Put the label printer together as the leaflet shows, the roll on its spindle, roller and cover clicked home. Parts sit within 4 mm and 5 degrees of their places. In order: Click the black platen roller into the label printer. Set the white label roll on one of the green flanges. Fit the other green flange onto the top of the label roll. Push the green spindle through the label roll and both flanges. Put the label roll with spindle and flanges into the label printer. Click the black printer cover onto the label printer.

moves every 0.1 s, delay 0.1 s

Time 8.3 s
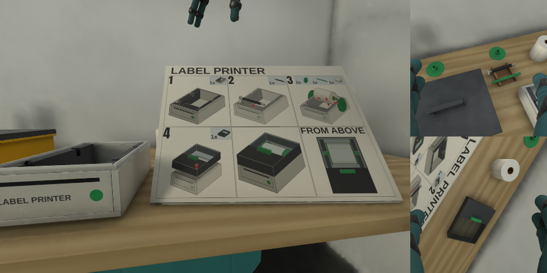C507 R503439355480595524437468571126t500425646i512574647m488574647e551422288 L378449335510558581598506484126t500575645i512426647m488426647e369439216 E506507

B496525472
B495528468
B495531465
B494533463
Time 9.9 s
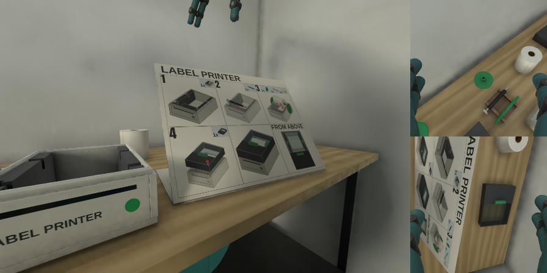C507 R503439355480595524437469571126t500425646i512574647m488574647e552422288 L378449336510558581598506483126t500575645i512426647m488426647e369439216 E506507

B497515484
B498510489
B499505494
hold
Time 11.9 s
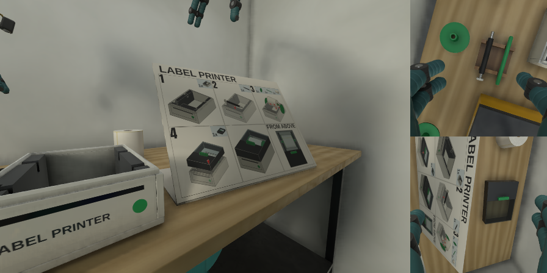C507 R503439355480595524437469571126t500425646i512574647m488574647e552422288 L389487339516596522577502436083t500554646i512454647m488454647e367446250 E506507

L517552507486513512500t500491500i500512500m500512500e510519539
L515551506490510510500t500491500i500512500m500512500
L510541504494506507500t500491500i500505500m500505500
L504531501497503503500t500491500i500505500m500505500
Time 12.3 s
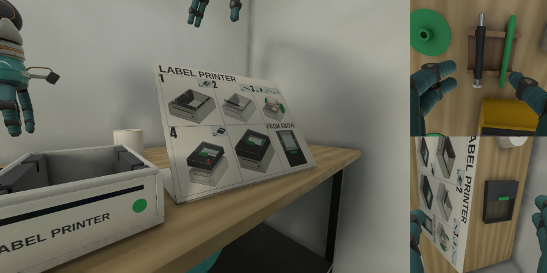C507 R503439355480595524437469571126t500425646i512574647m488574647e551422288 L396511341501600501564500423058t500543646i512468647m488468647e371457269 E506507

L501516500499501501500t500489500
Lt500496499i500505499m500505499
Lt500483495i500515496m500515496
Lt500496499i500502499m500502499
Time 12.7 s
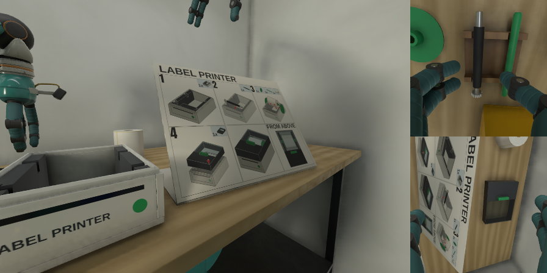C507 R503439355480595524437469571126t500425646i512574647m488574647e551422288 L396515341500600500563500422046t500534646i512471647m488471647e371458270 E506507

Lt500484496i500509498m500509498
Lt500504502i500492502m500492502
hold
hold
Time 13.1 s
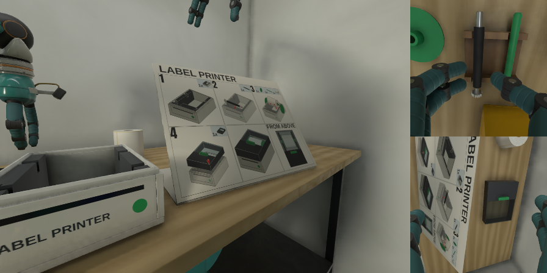C507 R503439355480595524437469571126t500425646i512574647m488574647e551422288 L396515341500600500563500422032t500525644i512476646m488476646e371458270 E506507

L500506501500499500500
L500512502i500499500m500499500
L500515501500499500500
L500513500
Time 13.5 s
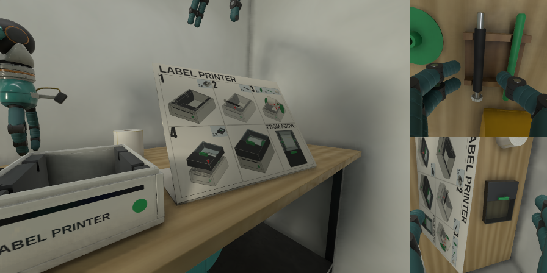C507 R503439355480595524437469571126t500425646i512574647m488574647e551422288 L396518342500600500564500423043t500530645i512471647m488471647e371459270 E506507

L500508500
hold
hold
hold
L500506500t500495500i500505500m500505500
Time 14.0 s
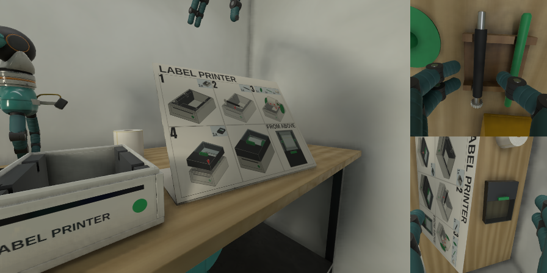C507 R503439355480595524437469571126t500425646i512574647m488574647e551422288 L396521342500600500564500423043t500530645i512471647m488471647e371460270 E506507

L500513500
L500516500t500495500i500505500m500505500
L500515500t500495500i500505500m500505500
L501510500t500495500i500505500m500505500
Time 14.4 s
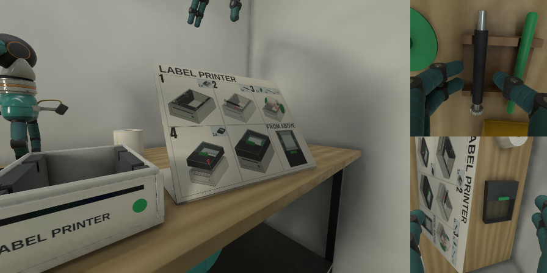C507 R503439355480595524437469571126t500425646i512574647m488574647e551422288 L396526342500600500564500423034t500526645i512475647m488475647e371461271 E506507

Lt500495500i500505500m500505500
L500500500t500495500i500505500m500505500
Lt500495500i500505500m500505500
Lt500495500i500505500m500505500
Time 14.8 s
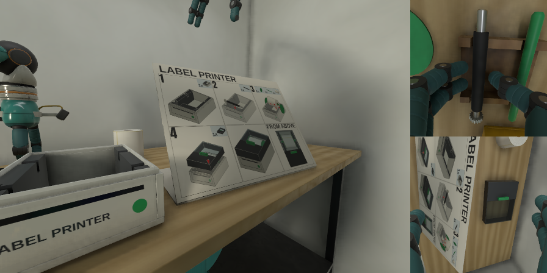C507 R503439355480595524437469571126t500425646i512574647m488574647e551422288 L396528341500600500564500423023t500520645i512480647m488480647e371462271 E506507

Lt500495500i500505500m500505500
Lt500495500i500505500m500505500
Lt500498500i500505500m500505500
Lt500493497i500506498m500506498
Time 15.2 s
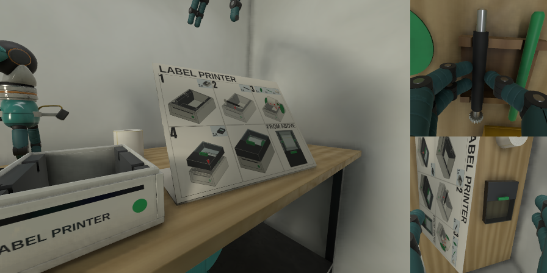C507 R503439355480595524437469571126t500425646i512574647m488574647e551422288 L396528341500600500564500423013t500515646i512485647m488485647e371462271 E506507

Lt500477488i500517492m500517492
Lt500465477i500528485m500528485
Lt500463473i500530482m500530482
L500498500t500463474i500531482m500531482
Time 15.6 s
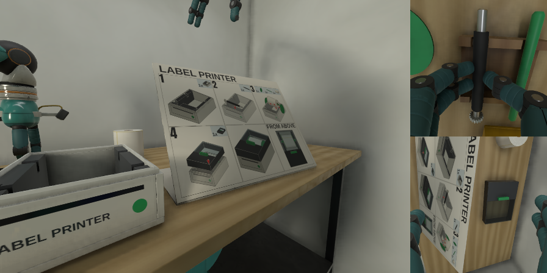C507 R503439355480595524437469571126t500425646i512574647m488574647e551422288 L396528341500600500564500423009t500513645i512487646m488487646e371461271 E506507

L500489500t500464475
L501478499t500465476
L507468495
L515462489499500499500
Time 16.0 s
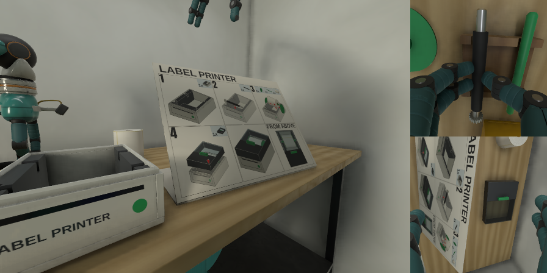C507 R503439355480595524437469571126t500425646i512574647m488574647e551422288 L396524341500600500564500423008t500512644i512487646m488487646e371460270 E506507

L525464482498501499500
L533470477498501499500
L537477473498501498500
L539481472497501497500
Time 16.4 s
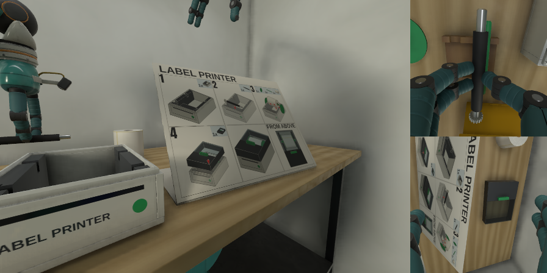C507 R503439355480595524437469571126t500425646i512574647m488574647e551422288 L406509334501600498564498423008t500512644i512487646m488487646e371456269 E506507

L540484472497501497500
L542486472497501497500
L542488471497501498500e506496509
L542490472497501498500e507498512
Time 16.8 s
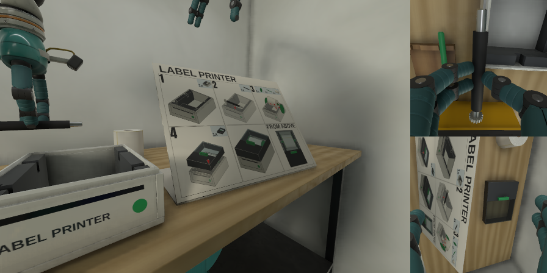C507 R503439355480595524437469571126t500425646i512574647m488574647e551422288 L426500320505600495562493422008t500512644i512487646m488487646e372454270 E506507

L542492472496501497500e509499515
L543494472496501497500
L543497472497502497500
L543501472
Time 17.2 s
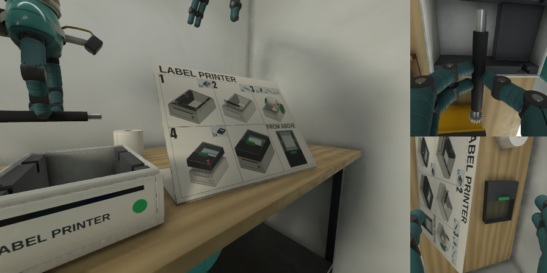C507 R503439355480595524437469571126t500425646i512574647m488574647e552422288 L443497309508599490561488421008t500512644i512487646m488487646e375454276 E506507

L540509474498501498500
L535516478497501498500
L521521486
L508521494e502507504
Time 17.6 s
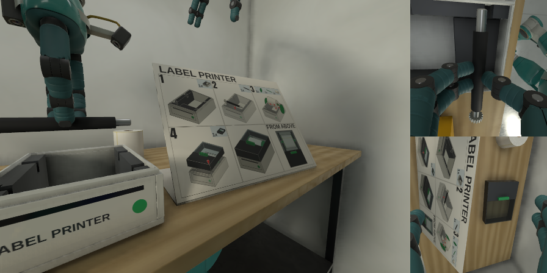C507 R503439355480595524437469571126t500425646i512574647m488574647e551422288 L461502297510599487558483421008t500512644i512487646m488487646e383458287 E506507

L502513499e499503500
Le499499499
L500500500
hold
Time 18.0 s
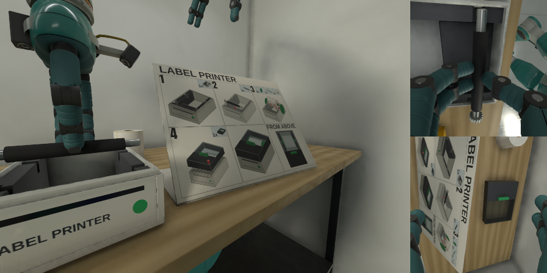C507 R503439355480595524437469571126t500425646i512574647m488574647e552422288 L463507296511598486558483421008t500512644i512487646m488487646e383459288 E506507

L500500500t500466477
L502504500500499500500
L504510500
L504515501
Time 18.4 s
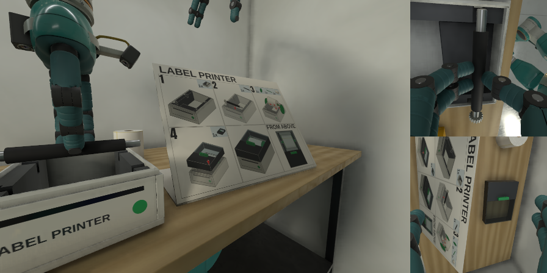C507 R503439355480595524437469571126t500425646i512574647m488574647e552422288 L463507296511598486559483421008t500512644i512487646m488487646e383459288 E506507

L502518500
L500520500
L499518500
L499511500
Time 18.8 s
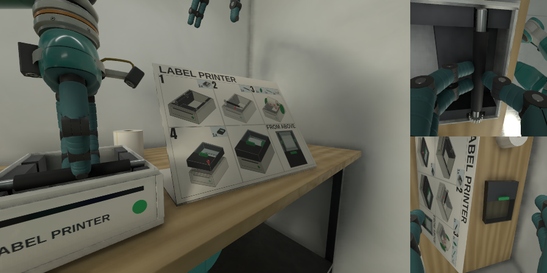C507 R503439355480595524437469571126t500425646i512574647m488574647e552422288 L464515296511598486559483421008t500512644i512487646m488487646e384463289 E506507

hold
hold
hold
L500506501
L500509501
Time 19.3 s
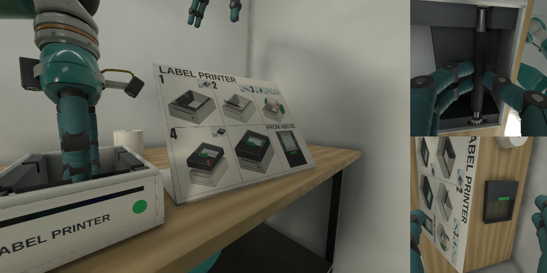C507 R503439355480595524437469571126t500425646i512574647m488574647e552422288 L464518296511598486559482421008t500512644i512487646m488487646e384464289 E506507

L499513501t500464475
L499516501
hold
hold
L500501502500500500500
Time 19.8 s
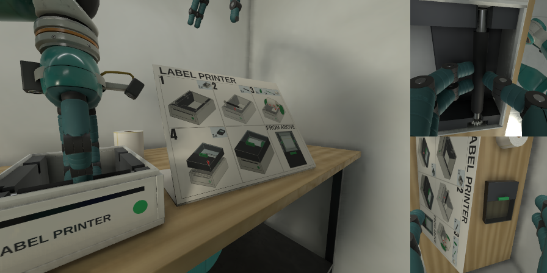C507 R503439354480595524437468571126t500425646i512574647m488574647e552422288 L464518296512598487559483421008t500513643i512488646m488488646e383465289 E506507

hold
hold
hold
hold
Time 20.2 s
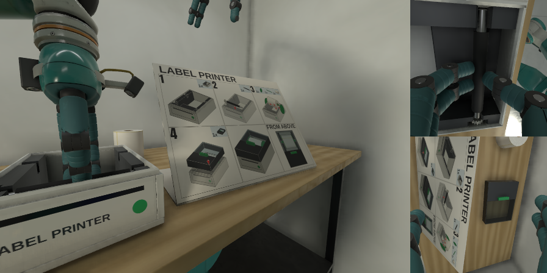C507 R503439355480595524437469571126t500425646i512574647m488574647e552422288 L464518296512598487559482421008t500512643i512488646m488488646e383464288 E506507

L500499502
R500501501 L500496502500499500500
L500496502
hold
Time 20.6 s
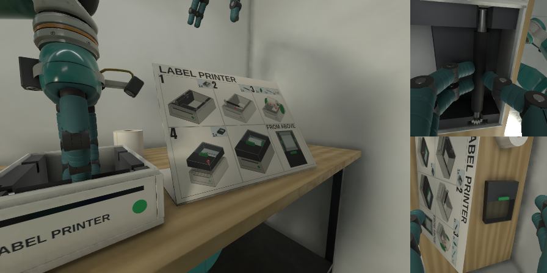C507 R503439355480595524437469571126t500425646i512574647m488574647e552422288 L464517296511598486559482421007t500512643i512488646m488488646e383464288 E506507

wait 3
L500496502t500480490i500516493m500516493
Lt500499500i500501500m500501500
Lt500501500i500499500m500499500
L500496501t500502500i500497500m500497500
Lt500503499i500496499m500496499
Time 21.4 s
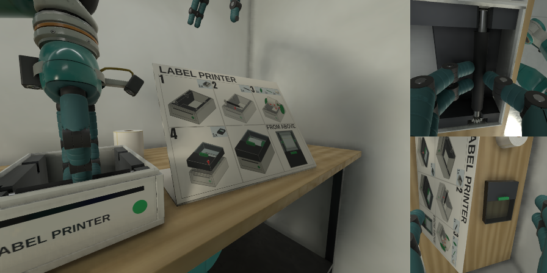C507 R503439355480595524437469571126t500425646i512574647m488574647e552422288 L464517296512598487559482421010t500514644i512487646m488487647e383464288 E506507

L500499500t500508500i500491500m500492500
L499493501t500507501m500492500
L499485502t500506502
L498475503t500504501
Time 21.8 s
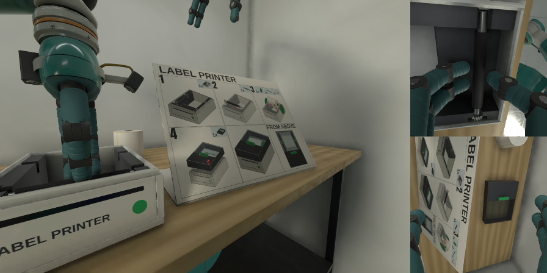C507 R503440355480595524437469571126t500425646i512574647m488574647e552422288 L464515296512598487559482422023t500520644i512480646m488480646e383463288 E506507

L497468504
L497472504i500499500
L498481503
L498490501
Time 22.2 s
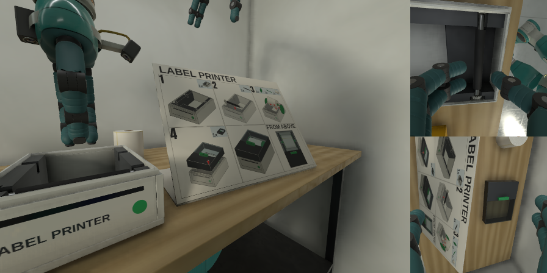C507 R503439355480595524437469571126t500425646i512574647m488574647e552422288 L462503298512598487560483422029t500524645i512478646m488477646e384459288 E506507

hold
L500500500
hold
L500499501t500505500i500495500m500495500
L496492503500498500500t500514500i500487500m500486500
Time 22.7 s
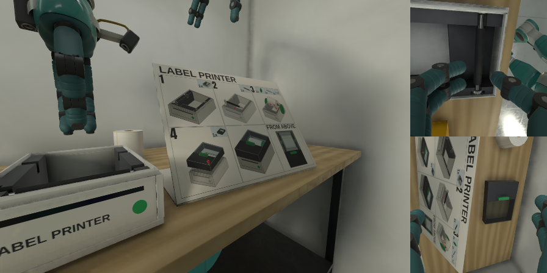C507 R503439355480595524437469571126t500425646i512574647m488574647e552422288 L462501298511598487560483422030t500524645i512477646m488477646e384458288 E506507

L491483508500496500500t500521500i500479500m500479500
L482479519501493501500t500526500i500474500m500474500e492489489
L474479529501491501500t500527500i500472500m500472500
L470483536501488502500t500521500i500478500m500478500
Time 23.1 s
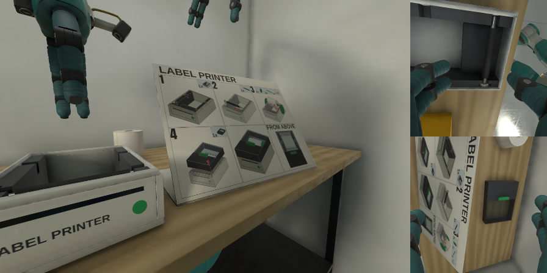C507 R503440354480595524437469571126t500425646i512574647m488574647e552422288 L456494305512599489566484426076t500547645i512454647m488454647e382455285 E506507

L471488540502485502500t500513500
L473492543502483503500
L476495545502482503500
L479497547502480503500
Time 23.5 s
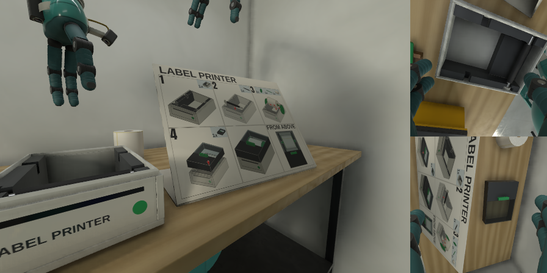C507 R503440355480595524437469571126t500425646i512574647m488574647e552422288 L444489323511599493581487443110t500564646i512437647m488437647e380454283 E506507

L482498548502479504500e512500513
L486500549502480504500e517498517
L488502550502480504500
L491504551502480504500
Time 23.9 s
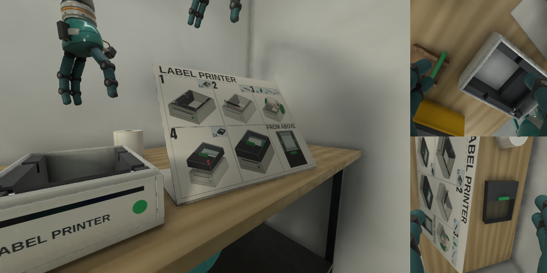C507 R503440355480595524437469571126t500425646i512574647m488574647e552422288 L436488344507600497595492470111t500565645i512437647m488437647e386454289 E506507

L495506551501481504500e531495523
L499508552501483503500e538494526
L502510552502485503500e543500526
L504518547501487503500e546505524
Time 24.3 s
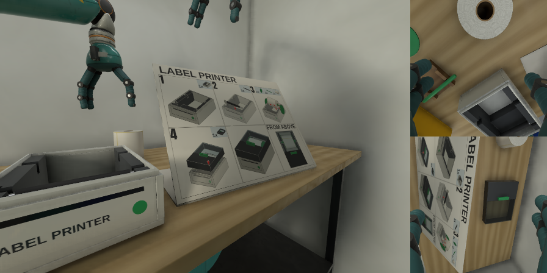C507 R503440355480595524437469571126t500425646i512574647m488574647e552422288 L434491366503600499600497497111t500565645i512437647m488437647e399453299 E506507

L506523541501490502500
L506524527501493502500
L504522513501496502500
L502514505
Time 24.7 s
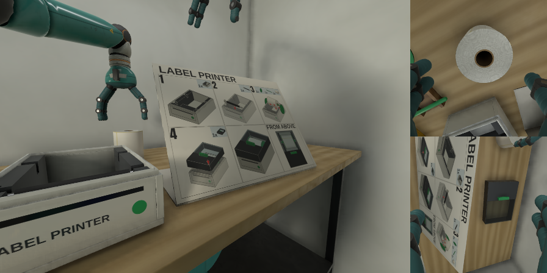C507 R503440355480595524437469571126t500425646i512574647m488574647e552422288 L435501380500600499599500511111t500565645i512437647m488437647e418456308 E506507

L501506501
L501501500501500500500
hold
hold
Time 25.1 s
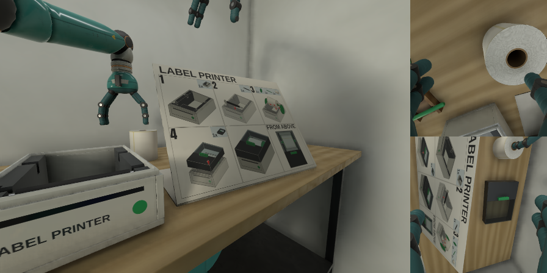C507 R503440355480595524437469571126t500425646i512574647m488574647e552422288 L436503381500600500599500512111t500565645i512437647m488437647e418458309 E506507

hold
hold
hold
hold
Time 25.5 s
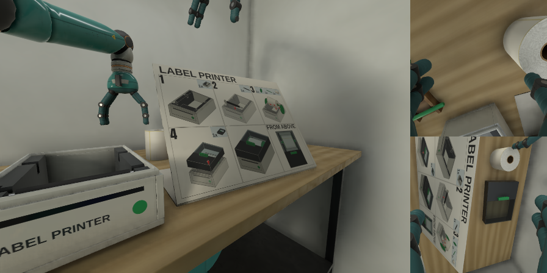C507 R503440355480595524437469571126t500425646i512574647m488574647e552422288 L436503381500600500599500512111t500565645i512437647m488437647e418458309 E506507

B504498500
B509494500
B511492500
hold
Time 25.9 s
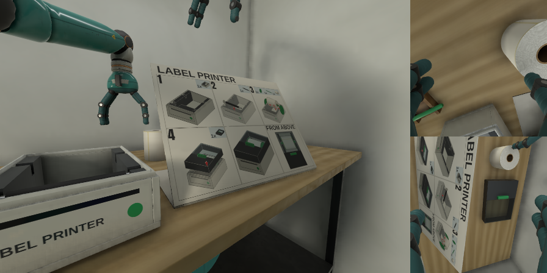C507 R503439354480595524437469571126t500425646i512574647m488574647e552422287 L436503381500600500599500512111t500565645i512437647m488437647e418458308 E506507

hold
hold
hold
hold
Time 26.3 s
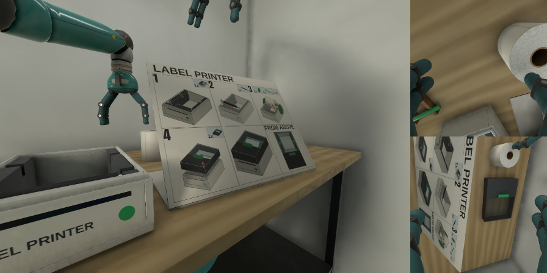C507 R503439354480595524437469571126t500425646i512574647m488574647e552422288 L436503381500600500599500512111t500565645i512437647m488437647e418458309 E506507

hold
hold
hold
hold
